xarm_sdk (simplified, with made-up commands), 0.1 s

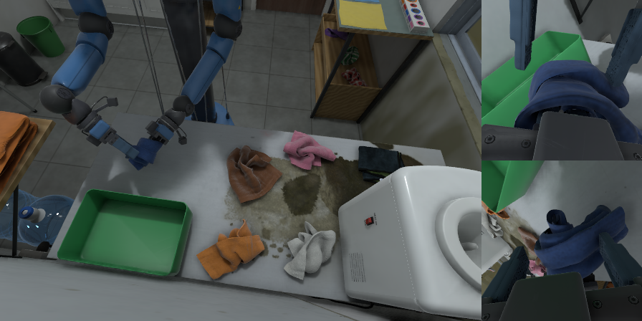R 517 -28 905, 16 61 -77, -48 -63 -61, 94. L 519 1 880, 86 -47 -20, -48 -64 -60, 10. Base. Camera 824 367 1540, -45 -5 -89, -14 99 2
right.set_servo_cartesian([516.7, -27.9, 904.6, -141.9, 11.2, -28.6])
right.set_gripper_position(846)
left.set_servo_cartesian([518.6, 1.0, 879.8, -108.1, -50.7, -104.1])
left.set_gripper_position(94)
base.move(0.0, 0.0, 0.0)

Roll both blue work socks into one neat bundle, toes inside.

right.set_servo_cartesian([520.2, -17.0, 891.3, -141.9, 11.1, -28.7])
left.set_servo_cartesian([518.4, 0.9, 880.0, -108.1, -50.8, -104.1])
left.set_gripper_position(47)
base.move(-0.1, 0.2, 0.0)
